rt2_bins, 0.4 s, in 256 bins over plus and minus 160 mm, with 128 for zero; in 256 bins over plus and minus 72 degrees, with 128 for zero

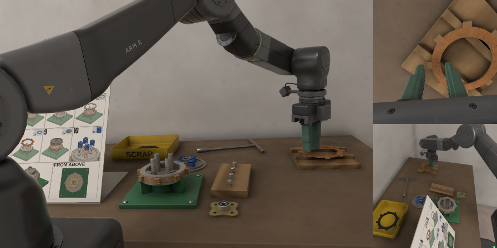R 612 -494 871, 0 0 -100, 72 -70 0, 29. Base. Camera -218 -307 1128, 96 17 -21, 16 -98 -8

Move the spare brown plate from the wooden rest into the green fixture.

0 128 129 126 128 128 128 188 128 128 128
